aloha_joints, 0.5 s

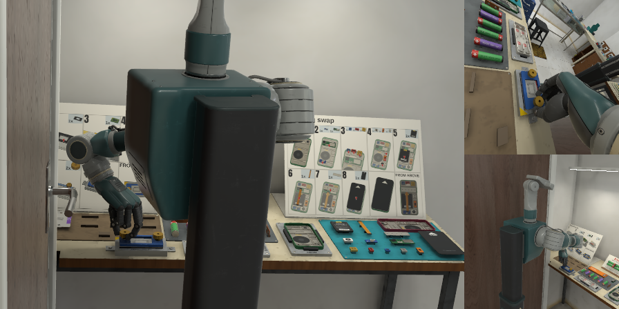R joints 72 0 -100 49 89 -110 -169, 508 -1 45, -4 -2 -100, -74 -67 4, 22, tips 15 26 125, 24 63 126, 6 62 126, -10 41 66, -21 39 60. Torso joints 777. Base. Camera -1098 444 768, 88 -39 -29, -38 -92 9
[1.249, -0.007, -1.741, 0.862, 1.557, -1.914, -2.951, 0.23, 0.015, 0.026, 0.125, 0.024, 0.063, 0.126, 0.006, 0.062, 0.126, -0.010, 0.041, 0.066, -0.021, 0.039, 0.060, 0.777, 0.000, 0.000, 0.000]

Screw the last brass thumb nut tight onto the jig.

[1.177, 0.150, -1.521, 0.848, 1.806, -1.746, -2.260, 0.00, 0.020, 0.063, 0.110, 0.022, 0.048, 0.120, 0.005, 0.048, 0.118, -0.010, 0.041, 0.061, -0.020, 0.040, 0.055, 0.777, 0.000, 0.000, 0.000]
